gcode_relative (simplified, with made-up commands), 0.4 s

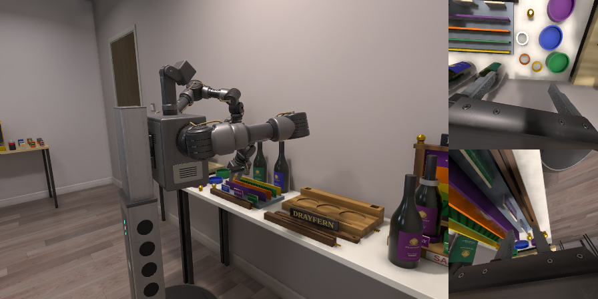R 382 51 121, -1 53 -85, -100 -2 0, 36. L 557 301 261, 0 0 -100, 0 100 0, 110. Base. Camera -308 -1114 542, 47 86 -19, 87 -49 -4

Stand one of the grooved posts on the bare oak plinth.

T1 G91 G1 X-12.7 Y16.6 Z-29.6 A2.8 B0.3 C7.5 S36.2
